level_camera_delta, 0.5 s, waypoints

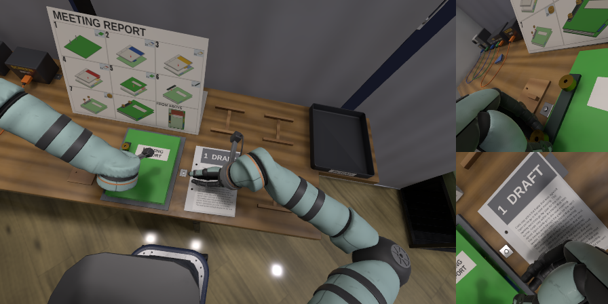R -21 569 188, -93 34 13, 33 94 -5, 15, tips 13 26 104, 18 53 105, 3 53 105. L -248 633 220, 0 100 0, 85 0 -52, 12, tips 15 -25 104, 18 -50 105, 4 -50 105. Base. Camera 679, 11 90 42, 99 -12 0

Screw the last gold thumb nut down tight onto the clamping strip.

R499500500500500500501t500499500i501500500m500500500 L500501498500565501488t495482494i499510497m500509496 B500500500
